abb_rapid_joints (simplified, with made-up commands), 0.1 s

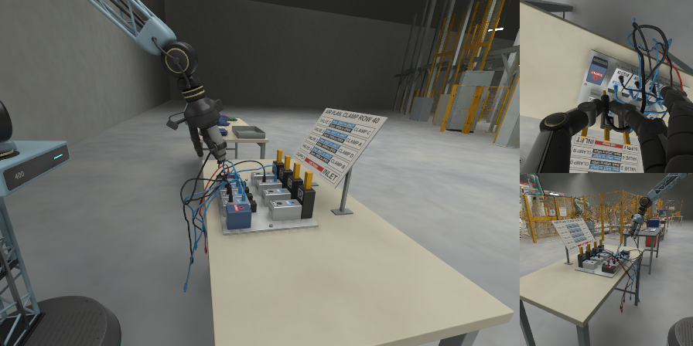R joints 39 23 31 110 -3 31 -118, 733 -109 1116, 35 11 -93, -32 95 -1, 6, tips 0 -16 175, 30 96 176, 0 13 178, -30 95 176. Torso joints 550. Base. Camera 681 -839 1309, 24 92 -32, 97 -23 5
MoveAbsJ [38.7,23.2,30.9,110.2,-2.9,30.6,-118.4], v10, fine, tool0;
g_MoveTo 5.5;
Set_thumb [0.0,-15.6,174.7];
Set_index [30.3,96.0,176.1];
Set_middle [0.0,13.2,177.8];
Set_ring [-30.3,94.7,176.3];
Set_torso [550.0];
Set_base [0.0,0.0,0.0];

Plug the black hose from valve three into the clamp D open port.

MoveAbsJ [37.7,29.1,32.0,102.4,-1.8,30.0,-118.1], v400, fine, tool0;
g_MoveTo 0.0;
Set_thumb [0.0,13.7,157.9];
Set_index [30.3,95.8,176.2];
Set_middle [0.0,-33.9,145.8];
Set_ring [-30.3,95.2,176.1];
